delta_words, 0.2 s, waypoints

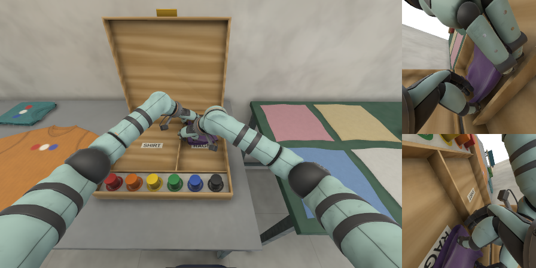R -48 471 418, 1 91 40, -100 -3 9, 26, tips 13 20 104, 18 59 106, 3 59 105. L -48 472 518, 1 91 40, -99 5 -10, 27, tips 13 -20 104, 18 -58 105, 3 -59 106. Base. Head 0 35. Camera 506, 0 73 69, 100 0 0

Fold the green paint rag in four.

R right 1 up 8 near 2 open 1t500500500i500500499m500500501 L up 9 near 1 open 1t500500500i500500500m500500500 B500500500 E501500
